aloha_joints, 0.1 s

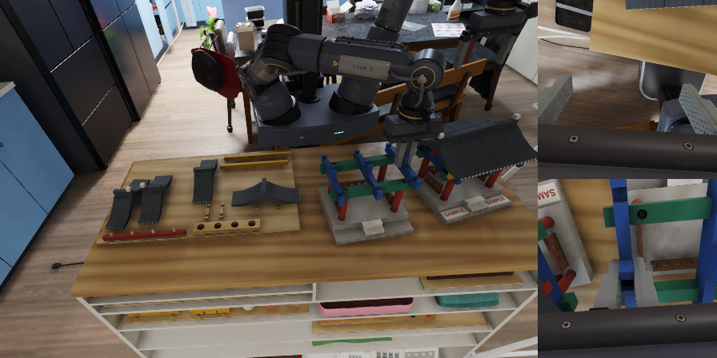R joints -19 63 39 55 -50 86 55, 539 95 154, 5 0 -100, -1 -100 0, 12. L joints 1 -5 -10 94 -20 87 -10, 340 373 287, 0 0 -100, 0 -100 0, 110. Torso joints 540. Base. Camera 1066 -274 650, -73 5 -68, 14 99 -8
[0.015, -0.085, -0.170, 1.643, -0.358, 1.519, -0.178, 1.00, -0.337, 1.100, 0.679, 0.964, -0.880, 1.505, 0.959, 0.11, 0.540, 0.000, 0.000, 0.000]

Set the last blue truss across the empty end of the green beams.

[0.015, -0.085, -0.169, 1.643, -0.358, 1.520, -0.177, 1.00, -0.333, 1.102, 0.675, 0.977, -0.884, 1.492, 0.961, 0.00, 0.540, 0.000, 0.000, 0.000]
